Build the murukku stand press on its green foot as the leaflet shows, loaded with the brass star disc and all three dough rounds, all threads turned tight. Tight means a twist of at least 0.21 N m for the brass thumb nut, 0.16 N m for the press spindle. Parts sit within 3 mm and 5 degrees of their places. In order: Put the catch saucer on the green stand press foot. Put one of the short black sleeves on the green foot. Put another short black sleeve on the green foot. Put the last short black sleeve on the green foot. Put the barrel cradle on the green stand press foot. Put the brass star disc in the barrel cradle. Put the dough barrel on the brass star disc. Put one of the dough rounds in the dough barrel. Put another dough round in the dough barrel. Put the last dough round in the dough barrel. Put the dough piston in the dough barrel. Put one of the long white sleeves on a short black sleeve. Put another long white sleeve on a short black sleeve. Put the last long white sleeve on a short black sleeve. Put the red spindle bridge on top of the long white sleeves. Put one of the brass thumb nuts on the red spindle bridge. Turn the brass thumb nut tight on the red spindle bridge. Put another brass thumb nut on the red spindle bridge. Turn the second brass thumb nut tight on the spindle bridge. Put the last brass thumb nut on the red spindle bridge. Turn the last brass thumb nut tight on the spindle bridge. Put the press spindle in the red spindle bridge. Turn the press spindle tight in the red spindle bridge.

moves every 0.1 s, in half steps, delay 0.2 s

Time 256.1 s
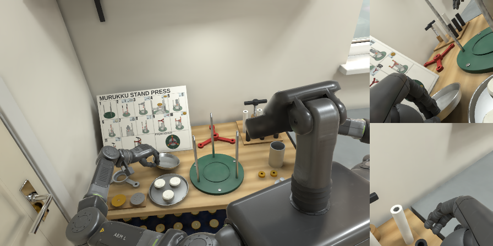C535 R584673477465575556585501552035t515522624i524572625m506572625r490540566l479539560e650647406 L444687443528593525430538439000t515459623i521446625m506446625r490457556l478458551e419647342

hold
L501496498
L511490499500504500500
L521482500503510499500
L532476499503518497500
L540476500504522495500
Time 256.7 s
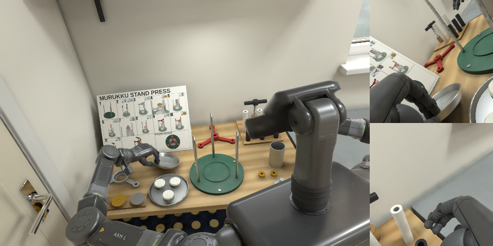C535 R584673477465575556585500552035t515522624i524572625m506572625r490540566l479539560e650647406 L446686443529592524428538442000t515459623i521446625m506446625r490457556l478458551e420647343

L550480501504526495500t503475488m499515491
L559486500504528495500e522498538
L561492498501530496500m501514492e524498539
L564496497501532496500t503475488m504511494e529500542
L565500493501530498500t502475488i499517493m502512493
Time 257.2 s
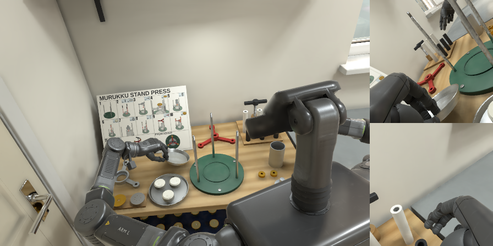C535 R584673478465575556585500552035t515522624i524572625m506572625r490540566l479539560e650647406 L457682443537591520419542458000t514459623i521445625m501447624r490457556l478458551e424647351

L568498490501530498500i499516493m499514492
L569500486501530498500
L568500484501528498500
L564500482500526500500t501475488i497515493m504512493
L560500481500526500500
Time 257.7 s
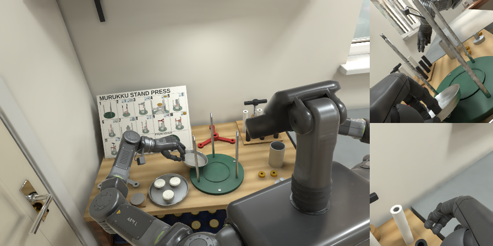C535 R584673478465575556585501552035t515522624i524572625m506572625r490540566l479539560e650647406 L477682440543590508412544484000t515459623i524446626m501446625r490457556l478458551e431648360

L554502481500524500500t500475488m502514492e522498524
L550504482500520500500i496512495m499516491
L541502483500516500500
L529502486501512498500
L516500490501508498500i496513494
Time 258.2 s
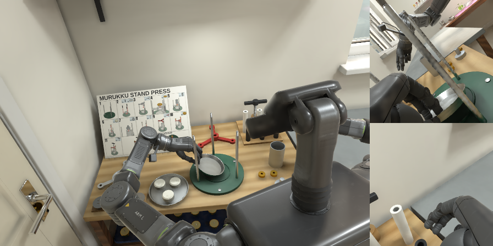C535 R584673478465575556585501552035t515522624i524572625m506572625r490540566l479539560e650647406 L491683436543590499410543501000t514459623i524446625m505445625r490457556l478458551e436649365

L506498495
hold
hold
hold
L506502502
L511508505499498502500t502476489i497514494
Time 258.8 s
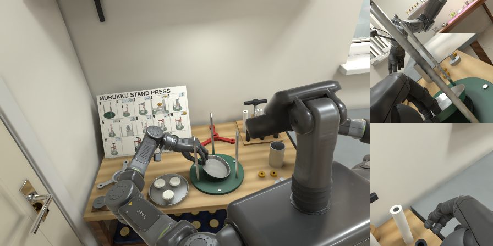C535 R584673478465575556585501552035t515522624i524572625m506572625r490540566l479539560e650647406 L493684435544590498410544505000t514459623i523446625m505445625r490457556l478458551e437649366

L507516504
L497520501501500504500
L492524500501500504500
L492524500500500506500
L494522498
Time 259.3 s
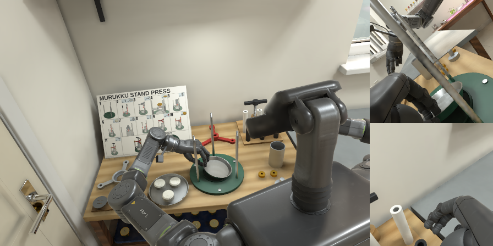C535 R584673478465575556585501552035t515522624i524572625m506572625r490540566l479539560e650647406 L493689436541591498409541504000t514460623i522447625m505446625r490457556l478458551e439651367

L496520499501500504500
L497518497501500504500
L499514497501500504500
L499508497t502473487m500514492
hold
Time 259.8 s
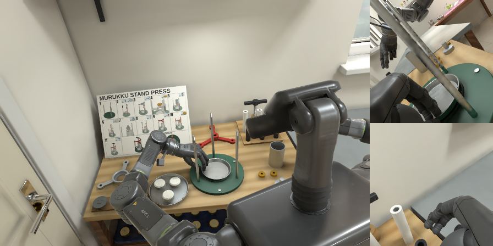C535 R584673478465575556585501552035t515522624i524572625m506572625r490540566l479539560e650647406 L493694436538593498408538504000t513461624i522448625m505446624r490457556l478458551e440652367

hold
L499498497t501486494i500506497m500507496
L499496497t500501500i500501500m499500500
Li500499500m499499500
Lt500501500i499498500m499498500
Lt500501500i499498500m500498500
Lt500502500i499497500m500497500
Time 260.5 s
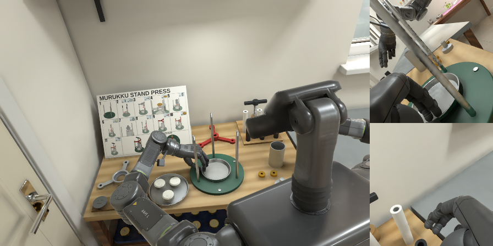C535 R584673478465575556585501552035t515522624i524572625m506572625r490540566l479539560e650647406 L493694436537593498407538504003t513463624i522446625m505444624r490457556l478458551e440652367

Lt501505500i501494500m501494500r500502504l501502502
Lt501506500i502494500r500501503l500501503
Lt502506501m501497501r500502507l501502505
Lt501505501r500500504l500501503
L499498497t501505501r500500504
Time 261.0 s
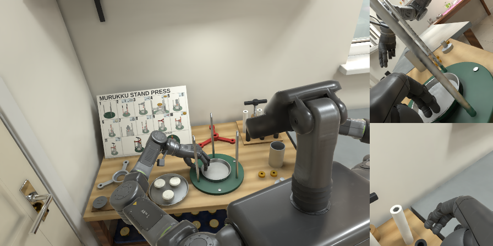C535 R584673478465575556585501552035t515522624i524572625m506572625r490540566l479539560e650647406 L493694436537593498407537504013t515467624i523439625m506438625r490459561l478460555e440652367

Lr500500502l500500502
Lr500500502
Lt501504501
Lr500501501l501500502
Lt500497501i500504500m500505500r500501502l501501502
hold
Lt500495500i500504500m500505500
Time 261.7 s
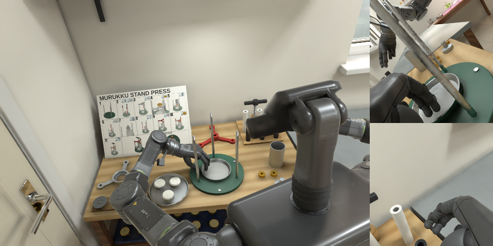C535 R584673478465575556585501552035t515522624i524572625m506572625r490540566l479539560e650647406 L493693436537593498407537504013t515468624i523440625m506439626r490459565l479461559e440652367

L501500498t500494500i500504500m500505500
Lt500495500i500504500m500505500
Lt500495500i500505500m500501500
Lt500498499m500502499
Lt500491497i499502499m500505498r500500499l500500499
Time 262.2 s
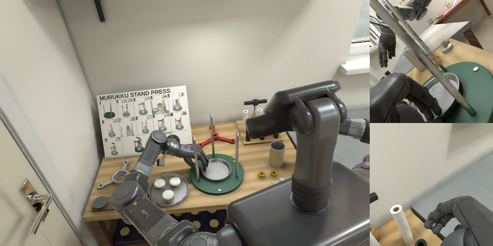C535 R584673478465575556585501552035t515522624i524572625m506572625r490540566l479539560e650647406 L493694436537593498407537504001t515462625i524446626m506445626r490460566l479461560e440652367

L499500496t501483494i498505497m499509496r500500497l501500497
L500500494t502478491i498508496m499511494
Lr500500497l501499497
Li499509497r500500497l501500497
Ll500500498
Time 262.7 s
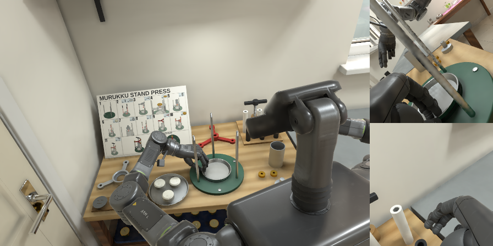C535 R584673478465575556585501552035t515522624i524572625m506572625r490540566l479539560e650647406 L493694436537593498407538504000t515460624i523447625m507446625r490460563l479461557e440652367

Lr500500497l500500498
hold
Lr500499497l500499498
hold
hold
L497500497r500499498l500499499
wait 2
Li497509496r500499499l500499499
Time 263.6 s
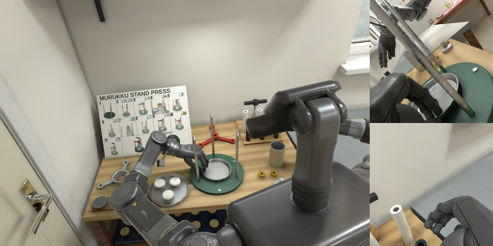C535 R584673478465575556585501552035t515522624i524572625m506572625r490540566l479539560e650647406 L493694436538593498407538504000t516460624i524447625m507446625r490458557l478459551e439653366

hold
Lt502485494i498507497m499508496
L499498497t501495498i500502499m500503499
Lt500501500i501500500m500499500r500501500l500501501
Lt500501500i501499500
Lt500501500i500498500m500498500
Lt500502500i500497500m500498500
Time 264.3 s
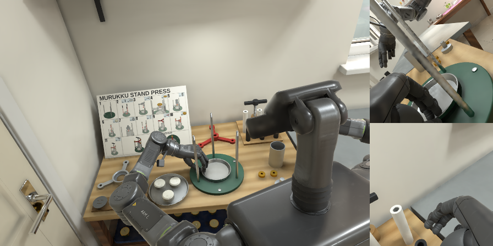C535 R584673478465575556585501552035t515522624i524572625m506572625r490540566l479539560e650647406 L492694436537593498407538504002t516462624i524445625m507445626r490458556l478459551e439653366

Lt500506500i500494500m500494500r500500502l501500501
Lt500508500i500494500m499494500r500501504l501501504
Lt499509500r499499505l501501503
Lt499508501r500501505l501502503
R497504501 L494488498t499507501r500501504l501502503e496488501
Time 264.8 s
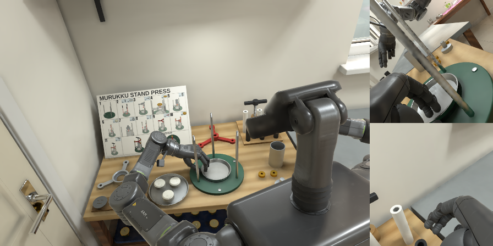C535 R584673478465575556585501552035t515522624i524572625m506572625r490540566l479539560e650647406 L493694436537593498407537504013t515467623i524438625m506438626r490459561l479460555e439652366

R495518511 L486468498r500502503e492478500
R491530516 L466454500t500502501r500500502l500500502e488474498
R491536514501500498500 L446448500t500497500r500500502e488472498
R493536510t500501500i500499500m500499500 L427452500t500496500e490472499
R493526508t501512498i499495499m500495499r500500499l500500499 L413450502l500499501e495468503
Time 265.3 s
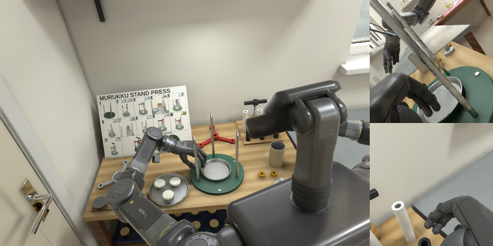C535 R583679481466576556585500552035t515522624i524572625m506572625r490540566l479539560e648650407 L486687436537593498407537504018t515472625i524438625m506438626r490460565l479462558e437648366

R497516503t500502500i500499500m500499500r499500500l500500499 L418458502499492502500t500505500i500494500m500494500e489472496
R498506499t500505501i500494501m500495501l500499500 L433468500501480504500t500511500i500488500m500488500
Rt500501501i500492501l500500501 L446482498500470506500t500516500i500484500m500484500
Rt500503500i500495500m500495500 L448492500500462508500t500517500i500483500m500483500
Rt500505500i500495500m500494500 L446500500498460508500t500518500i500483500m500483500
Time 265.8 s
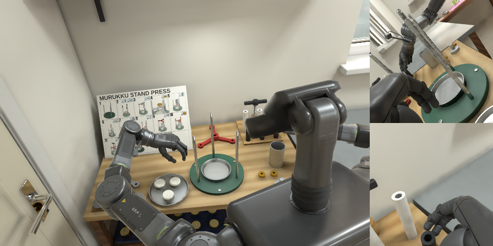C535 R582683482466576556585500552023t515528625i524565626m506567626r490540566l479539560e647651407 L467677437535594503407535492038t515479625i524426625m506426626r490460566l479461559e431642361

Rt501511497i499494498m500494498r500500499l500500499 L445502502498460506500t500518500i500483500m500483500
Rt502525490i498486495m500488494r501500497l501500497 L446504500498460506500t500513500i500488500m500487500
Rt502522492i498489496m500490495 L448504500498460508500e470490455
Rt501520493m499490496r500500497l501501497 L448504500498460508500i500498500e473488458
Rt500515495i499493498m499492497r500500497l501501497 L449504501498460508500e476490461
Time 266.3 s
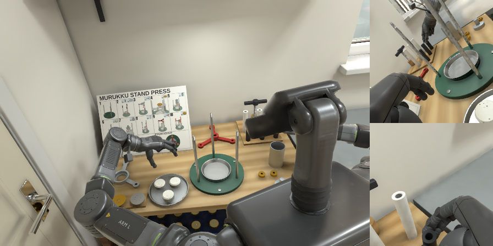C535 R582683482466576556585500552012t516534624i524560625m507563625r490540564l479539558e647651407 L453679438526596512414529459084t515503625i524404626m506403626r490460566l479461559e422641349

Rt501514495r500500497 L452506500496460505500e480492462
Rt501513496i499494498m500493497r500500497l500500498 L454506498496462505500e482490465
Rt501512496r500500497l500500498 L454506498496462505500
Rm500494498l500500498 L457506497496460505500
Rt500511497r500501498l500501498 L459504498494460505500
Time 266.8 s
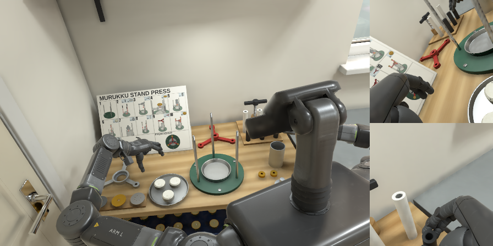C535 R582683482466576556585500552013t516533624i523560625m506562625r491540559l479540553e647652407 L439681439515598516435522428086t515504625i524403626m506402626r490460566l479461559e416638339

Ri499495499 L461504496494460505500
Rl500501499 L463506497494460505500
Rr499501499l500501499 L466504496494460505500
Rt500510497 L468504496492460504500
Rt500509497i500496498m500495498r499501499 L468504496493460502500e496474492
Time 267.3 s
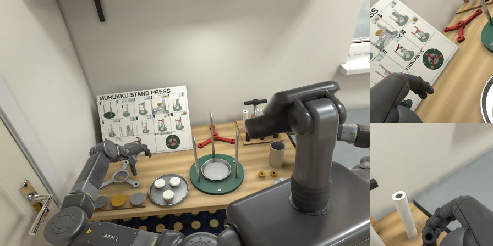C535 R582683482466576556585500552014t515533624i523560625m506563625r490541557l478542551e647652407 L428683438506599514464515408086t515504625i524403626m506402626r490460566l479461559e414635333

Rr500502499 L468504496493460502500
Rt500508498 L466504494493460502500
Rt500510497i499496499 L466506496493460502500
Rt501512497i499495499m500494498 L463506497494460500500
Rt501513496 L461506498492460500500
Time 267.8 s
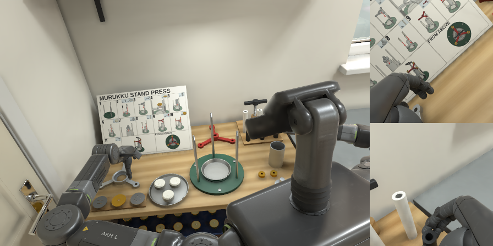C535 R582683482466576556585500552014t515532624i524560625m506563625r490543556l478542551e647652407 L420685437501600509495509401086t515504625i524403626m506402626r490460566l479461559e413630332

Ri499494498m500493497 L456506499492460500500
Rt501511496 L456504501494460500500
Rt501510497i499495498 L456504501494462500500
Ri499496499m500494498 L462504501494466498500
Rt501512497 L468502501494474498500
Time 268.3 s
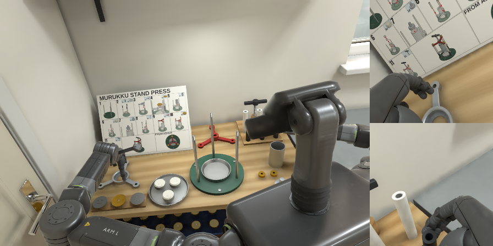C535 R582683482466576556585500552013t515532624i524559625m506562625r490543556l478542551e647652407 L408687437499600502533502406086t515504625i524403626m506402626r490460566l479461559e414628335

Ri499495499 L481502500496484499500
Ri499494498
Rt500510497i499495498 L499498497
Rt500509497m499494498
Rt500508498i499496499m499495498
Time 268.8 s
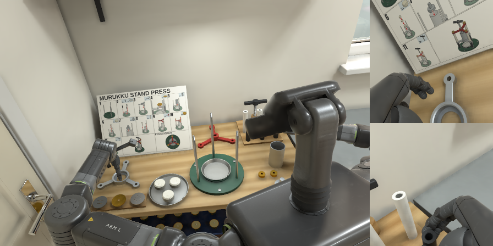C535 R582683482466576556585500552013t515533624i524559625m507563625r490543556l478542551e647652407 L404687438500600500543500410086t515504625i524403626m506402626r490460566l479461559e415628337

Ri499497499 L501498498500498500500
hold
hold
R502498501
hold
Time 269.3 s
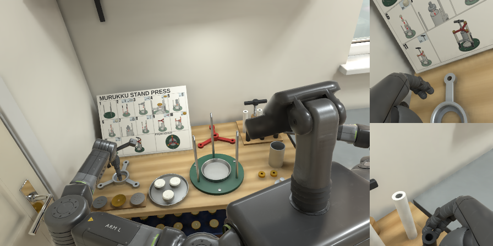C535 R582683482466576556585500552014t515532624i523560625m506563625r490543556l478542551e647652407 L404687438500600500543499410086t515504625i524403626m506402626r490460566l479461559e415628337

hold
hold
R501478498
R501456498
R499432497
R493420496500498500500
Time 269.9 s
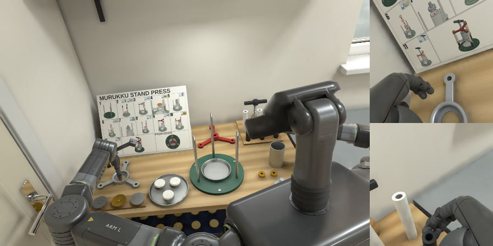C535 R582680482466576556585500552014t515532624i523560625m506562625r490543556l478542551e647650408 L404687438500600500543499410086t515504625i524403626m506402626r490460566l479461559e415628337

R471420493500488500500e488474517
R449426488498478499500
R432430483498472499500
R422430480498468499500
R417432476499464497500
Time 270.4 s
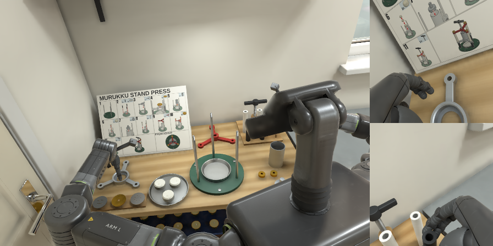C535 R574662480461576551579500561014t515532624i523560625m506562625r490543556l478542551e643645413 L404687438500600500543499410086t515504625i524403626m506402626r490460566l479461559e415628337

R418430474499462497500t501510497i500496499
R419430472499462497500e459474529 L503496499
R421430471498464499500e458470529
R422430469498464499500e454470527
R422430467499462497500t500510497i499495499m500494498e450470526
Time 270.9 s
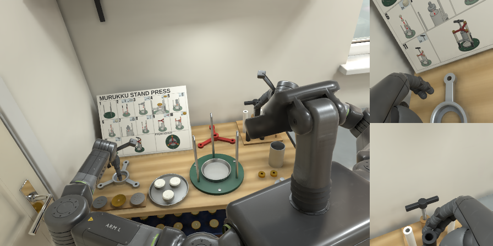C535 R551643473447578534554500584014t516533624i524560625m506563625r490543556l478542551e632639420 L404687438500600500543499410086t515504625i524403626m506402626r490460566l479461559e415628337

R424430468501464498500t500512497e449470524
R423432465501464498500t500512496i499494498e445468523 L501498498
R420436462500466500500t500510497i499496498e439468521
R416444461499466497500t500507498i499497499m500496499e435470520
R413458464499468497500t500505499i500498500e432476516
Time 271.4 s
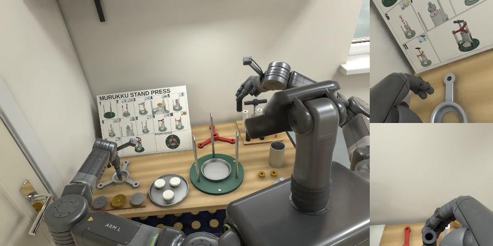C535 R532627465441579516526500596013t515533624i524559625m506563625r490543556l478542551e618631427 L404687438500600500543499410086t515504625i524403626m506402626r490460566l479461559e415628337

R411474470501470498500t500506498i500497499e433482513
R423486478500474500500
R444494485500480500500t500506498i499498499r500500501l500500501
R473496492t501507498m500496498
R493498496t501508498i499497499m500495498
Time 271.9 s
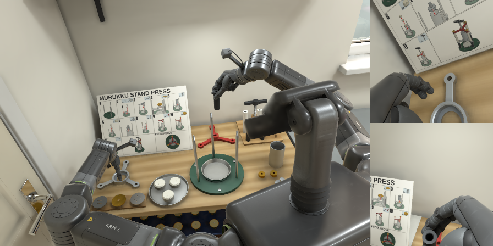C535 R510620457441581500500500600014t515532624i524559625m506563626r490543556l478542551e603627430 L404688438501600500543499410086t515504625i524403626m506402626r490460566l479461559e415628337

Rt501510498i499496499r500500499
Rt501511497m500495498l500500499
hold
Rt500509497
Rt500508498i500496499
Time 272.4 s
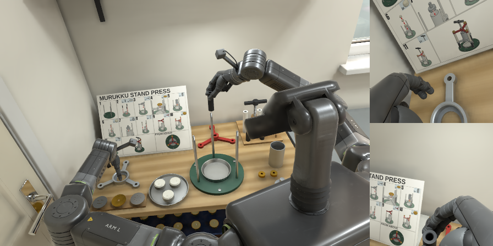C535 R507620456441581499498500600013t516533624i523560625m506563625r490543556l478542551e601627430 L404687438500600500543499410086t515504625i524403626m506402626r490460566l479461559e415628337

R504498499t500507498m500495498
Ri500497499
R504498499t500507498m500496498
Rl501500500
hold
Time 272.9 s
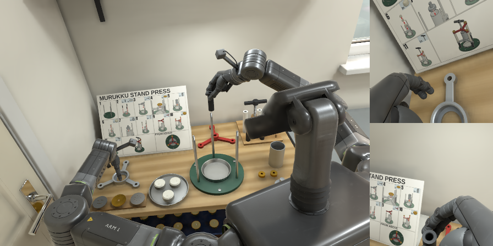C535 R507620456441581499498500600014t515532624i524560625m506563625r490543556l478542551e602627430 L404687438501600500543499410086t515504625i524403626m506402626r490460566l479461559e415628337

hold
R501510498502498501500t500508498
R499522497
R499530497501500503500
R503530499m499495498
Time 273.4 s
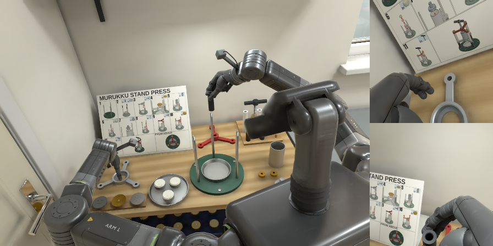C535 R507622456441580499497499600014t515532624i524560625m506563625r490543556l478542551e602628430 L404687438501600500543499410086t515504625i524403626m506402626r490460566l479461559e415628337

R503540499
R503552499
R503574499
R504590499e524550491
R503604499e529554488
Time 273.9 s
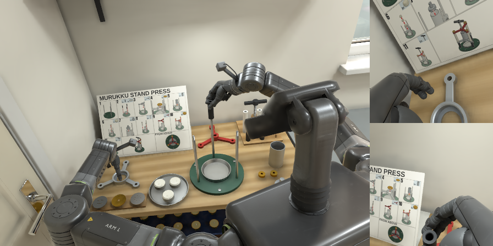C535 R507633456440580499497499600014t515532624i524560625m506563625r490543556l478542551e605637429 L404687438501600500543499410086t515504625i524403626m506402626r490460566l479461559e415628337

R503606499
R503606499
R503606499
R503602499
R503592499e514544483
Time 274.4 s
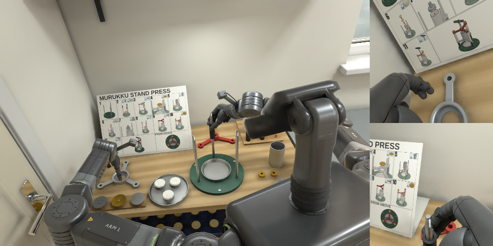C535 R507663456440580499497499600014t515532624i524560625m506563625r490543556l478542551e611652425 L404687438501600500543499410086t515504625i524403626m506402626r490460566l479461559e415628337

R503572499e510530487
R503550499
R503534499
R503528499
R503514499
